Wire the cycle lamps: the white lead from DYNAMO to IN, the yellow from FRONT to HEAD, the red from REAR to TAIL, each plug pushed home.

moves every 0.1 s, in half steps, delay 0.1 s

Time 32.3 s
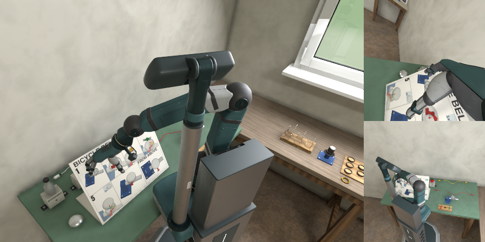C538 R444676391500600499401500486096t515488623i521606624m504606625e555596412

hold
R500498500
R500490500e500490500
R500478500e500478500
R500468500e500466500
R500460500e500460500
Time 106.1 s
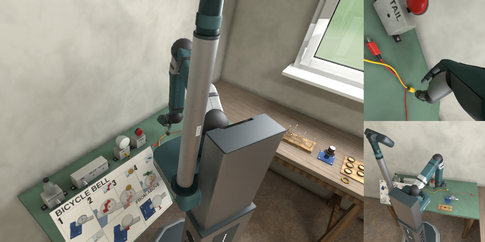C538 R497722520527587542419497558012t515528624i515566625m507544574e510587480

hold
hold
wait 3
R500506504503500499500
R503516508
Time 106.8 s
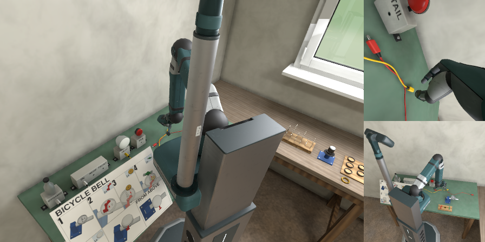C538 R497722521527586542418497558012t515528624i515566625m507544574e510587480

R505528513
R506534516501500498500
R506538516503500499500
R506536511
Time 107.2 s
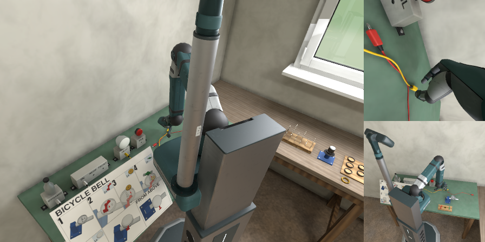C538 R498728523528586543418498558012t515528624i515566625m507544574e510592483

R503528508500502500500
R502518505
R502510501
hold
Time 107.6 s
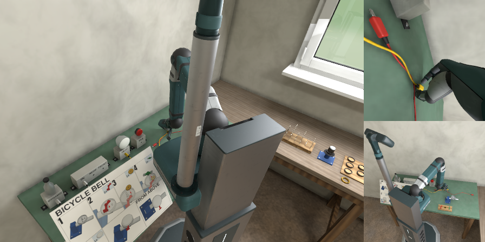C538 R499733525529585543419498558012t515528624i515566625m507544574e510599485

hold
Rt501499501
Rt501503501i500496501
Ri500496500
Rt500504500i500495500
R499504502t501506500i501494500
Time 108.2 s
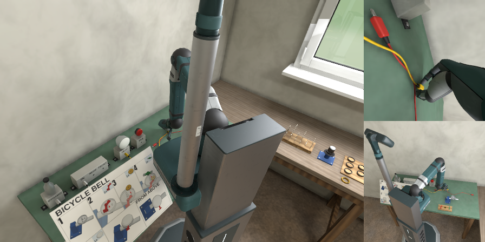C538 R499733525529585543419498558009t515529625i515564626m507544574e510599485

Rt501506500
Ri501495500
Rt501501500i500495500
Rt502510497i502489497m500500499
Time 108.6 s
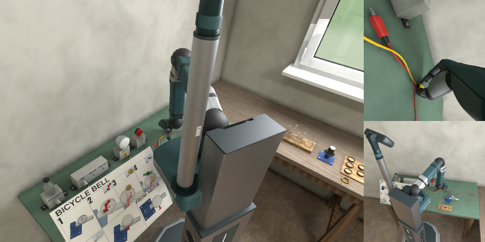C538 R499733525529585544419497558003t514534625i516559626m507544574e510599485

R500502500t503519493i503481492m500500497
R499492497t504526489i505475488
R498478495500498500500t503524490m500500497
R493450488499496497500t502518494i504481493m500500497
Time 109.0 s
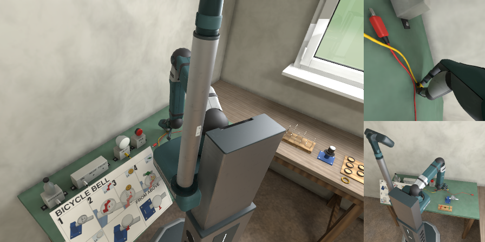C538 R499733525529585543419497558000t515536624i516557626m507544572e510598485

R488428479498492495500t501511497i502488496m500500497
R484412468496484489500t501512496i501487495m500500497
R478404457492478483500t502514495i499483493m500500497
R474406446491474481500t502517494i502481492m500500497
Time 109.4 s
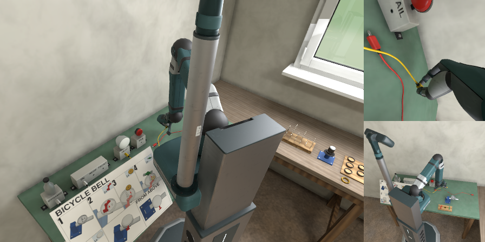C538 R496716520530584545414503551000t514536624i516558626m507544568e510578474

R470412437490472480500t503520493i504479491m500500497
R465424428489470482500t503522492i505477490m500500497
R458436421489466482500t503524490i505475488
R454450414490464484500m500501498
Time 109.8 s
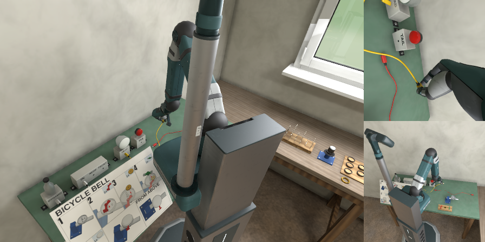C538 R490701508531583545407516534000t515536624i516557626m507544565e510564461

R451462411490464484500
R448476407491464487500
R446486404491464487500
R441496404492462489500
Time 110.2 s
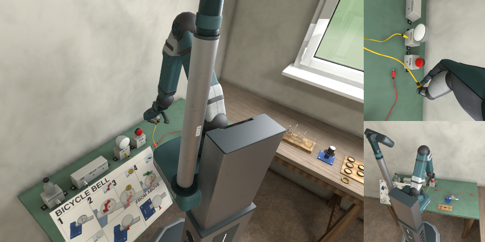C538 R481692490529583548404528508000t515536624i516557626m507545563e509554446

R441506404495462491500
R438518405496462494500
R438530407498460495500
R435544412502460496500
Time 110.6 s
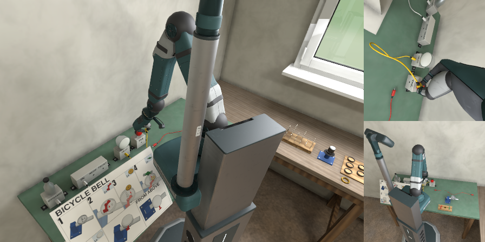C538 R468694469520583553409536478000t515536624i516557626m507545563e500554436

R432554418503462499500
R430564423505464503500
R431568426506466505500
R430568428506468507500
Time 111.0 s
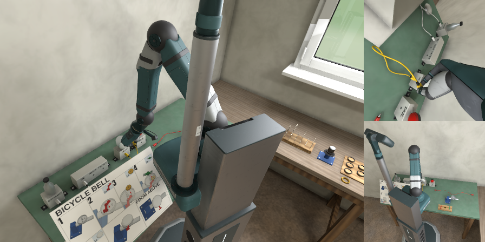C538 R454705454505581559418537456000t515536624i516557626m507545563e483565433

R428566427505470509500
R428562427502474510500
R429556429502478510500
R437548437500480509500
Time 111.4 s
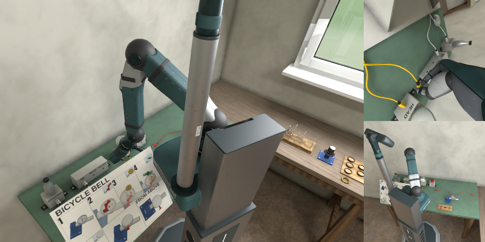C538 R439718441489579561427535442000t515536624i516557626m507545563e469578425

R451542449499484506500
R469534463500490504500
R484524477
R494514489t502520492i504477490
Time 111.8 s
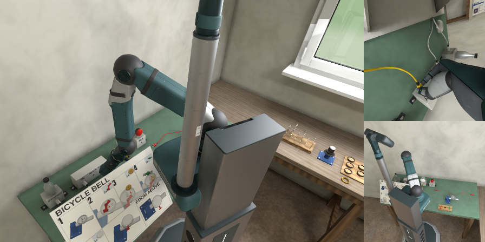C538 R430726433480578560431533435000t515536624i516557626m507545563e464586421

R498508495t501513496i503484494m500500499
R499504497t501510497i502487496
Ri501487495
hold
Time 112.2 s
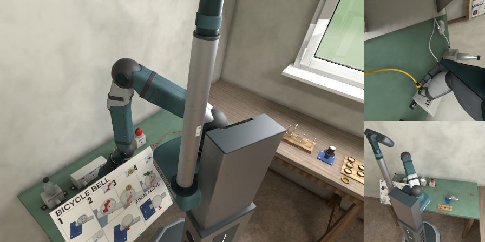C538 R429727432480578560431532435000t514536624i517557626m507545562e463587420

hold
hold
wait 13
R499498502501500498500t502514495i502485494
R496498503501498494500
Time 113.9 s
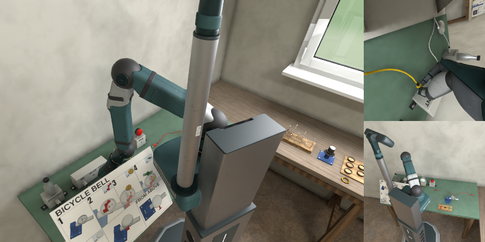C538 R429727432480578560431532435001t514535624i516557626m507545562e463587420

R493498506502498492500t502515495
R493498506501498494500
R492498507
R492498507501500498500
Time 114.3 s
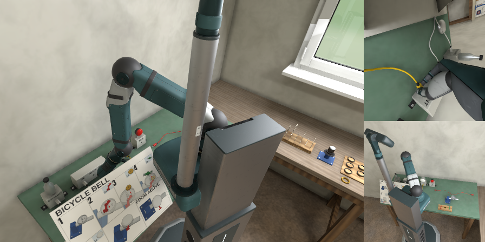C538 R428727433482578560434535434001t514535624i516557626m507545562e464586421

R490500507502496496500
R490500507503494493500
R490500507504490491500
R490500507505488489500t501516495i503484494
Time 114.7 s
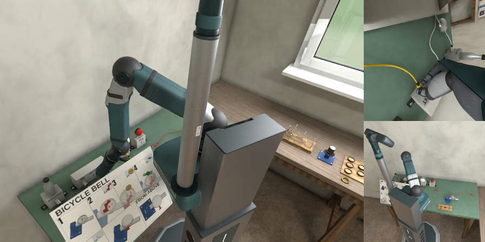C538 R427727434483578561436538433001t515535624i516557626m507545562e464586421

R490500507504490491500t501519493i504481492
R491500505503494495500t501522491i504478490
R492500503t501525489i503475488
Rt504528488i500474486
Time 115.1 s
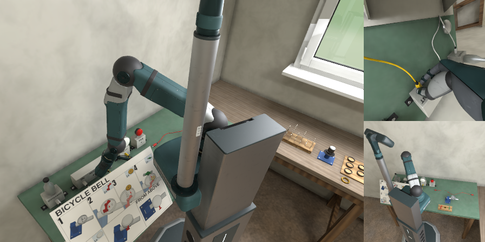C538 R426727435484577562444545430000t514536624i520555625m507545562e464586421

Rt505530486i503471484
Rt506531486i505472485
hold
Rt507531486
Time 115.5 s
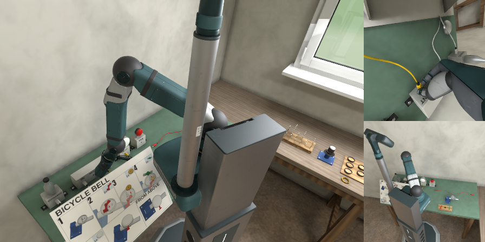C538 R426727435484577562444545430000t513535624i517555625m507545562e464586421

hold
hold
hold
hold
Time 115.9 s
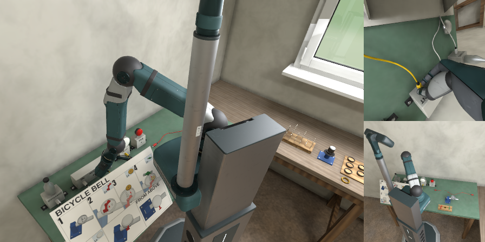C538 R425727435484577562444545430000t513535624i517555625m507545562e464586421

R494502504
R490502507t507533484i505471484
R487502509t508534484
R483500512
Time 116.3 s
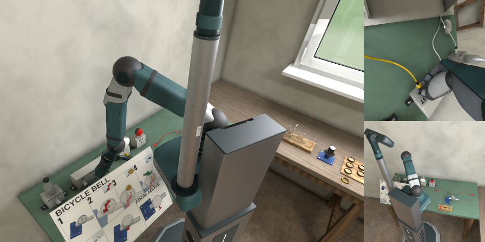C538 R425727435485577562444545430000t513535624i517555625m507545562e464586421

R482502514501502503500t506533485
R482502514
Rt503533484i505469483
hold
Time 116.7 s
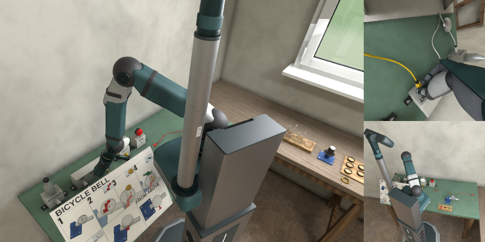C538 R424728436485577562443545431000t516536624i517556625m507545562e464587422

R496500505
R500498500500498500500
R502498496
R504498495
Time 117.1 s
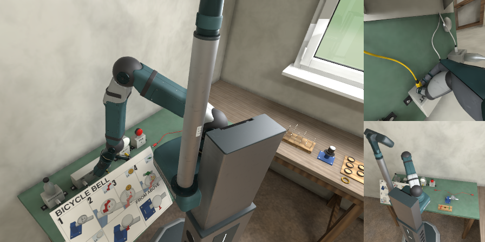C538 R424727436485577562444545430000t516536624i517556625m507545562e464586422

hold
hold
hold
Rt502517494i502483493
Rt501500500i500499500
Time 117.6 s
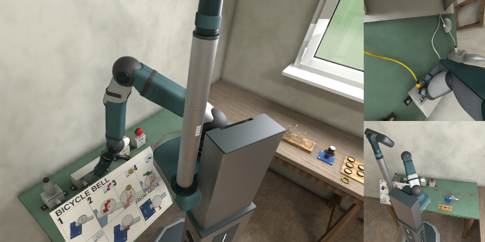C538 R424727435484577562444545430000t515536624i517556625m507545562e464586422

Rt500498500i500502500
Rt500496500i500504500
Rt501493499i500508499m500500502
Rt501493499i500509499m500499507
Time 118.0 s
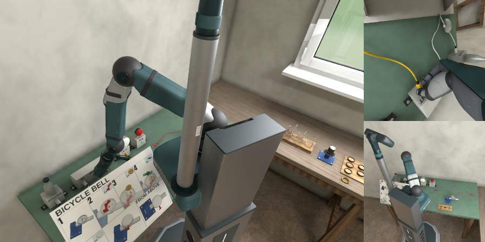C538 R424727435484577562444545430005t514533624i516559626m507545562e464586421

Rt500496500i499506500m500499505
Ri499502500m500499508
Rt500500501m499500506
Ri500499500
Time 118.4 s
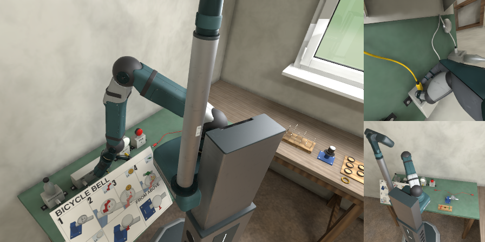C538 R424727435484577562444545430013t515527624i515567625m507543570e464586421

R502494496
R506486492499498502500m500500502
R516472494498504504500
R529456500493514506500
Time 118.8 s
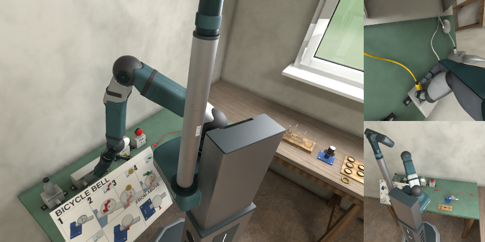C538 R425726434484577562444544430013t515527625i515566625m506544573e464585421

R544448514491526509500
R560452532490532511500
R570464553493534510500
R576478569496536509500
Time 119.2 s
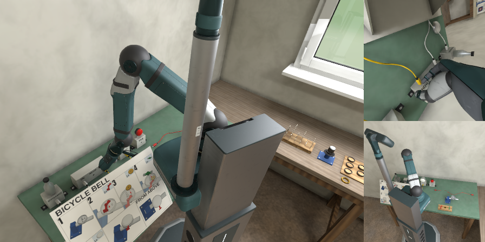C538 R434716437488579560431537438013t515527625i515566625m506543574e471575423

R580490579498534508500
R580496584501534507500
R578498587502532505500
R579500590505532504500
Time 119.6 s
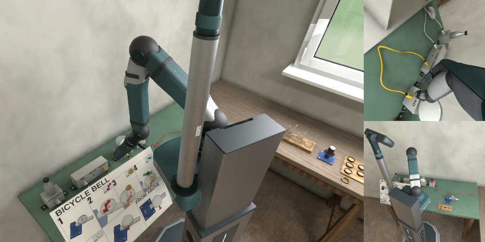C538 R450713451498581559415530456013t515527625i515566625m506543574e477572434

R578502592505532504500
R578504592505532503500
R576504593505532503500
R576504593505532503500
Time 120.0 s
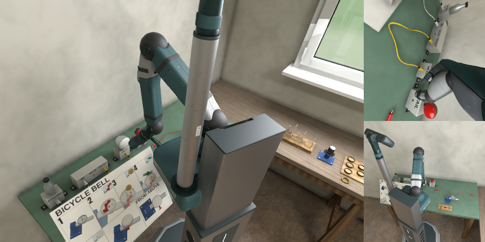C538 R468714471511579560406528481013t515527625i515566625m506543574e486574452

R573504594505532503500
R572506596505532503500
R572506596505532503500
R574506596505532503500
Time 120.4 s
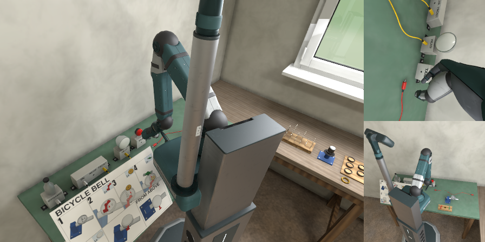C538 R481714487522578559404527501013t515527625i515566625m506543574e494576462

R574506596505532503500
R572506596505532504500
R571504595505532504500
R570504597505530504500
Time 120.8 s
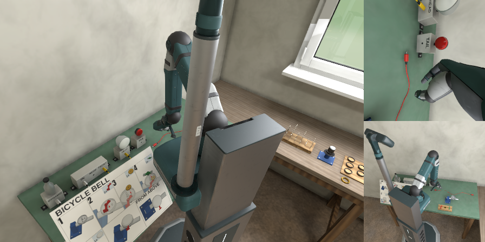C538 R496716506533577555406524524013t515527625i515566625m506543574e506578472

R571506597505530504500
R572506596504530506500
R571506595503530508500
R571504595503528508500
